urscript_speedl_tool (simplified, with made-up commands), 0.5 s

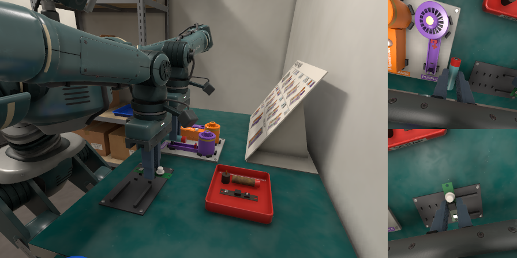R -79 254 391, -1 100 -1, -27 -1 -96, 17. L -43 238 547, -1 100 -1, -27 -1 -96, 16. Base. Camera 1114, 1 37 93, 100 -4 0

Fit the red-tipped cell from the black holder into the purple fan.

right: speedl(in_tool([0.000, -0.091, 0.015, 0.00, 0.01, 0.02]), a=5)
right: rq_move(225)
left: speedl(in_tool([0.019, -0.089, 0.022, 0.00, 0.00, 0.00]), a=5)
left: rq_move(234)
set_base([0.000, 0.000, 0.000])
